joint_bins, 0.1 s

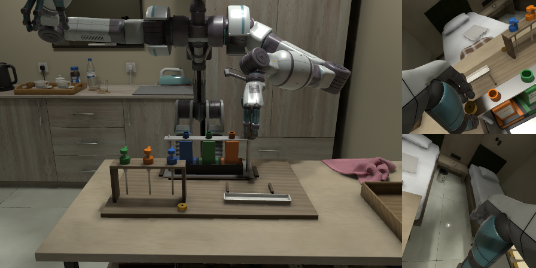R joints 110 88 -52 121 -102 100 -128, 531 -509 522, 0 0 -100, 91 -42 0, 119, tips 21 -14 152, 30 130 154, 6 130 155. L joints 72 54 -55 125 39 -85 60, 652 192 173, -1 0 -100, -100 0 1, 36, tips 21 -29 154, 34 -85 155, 9 -86 155. Torso joints 484. Base. Camera 1794 46 535, -95 -2 -31, -2 100 0

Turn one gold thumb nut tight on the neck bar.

128 128 128 128 128 128 128 255 128 128 128 128 128 128 128 128 128 128 128 128 127 128 128 128 75 128 128 128 128 128 128 128 128 128 128 128 128 128
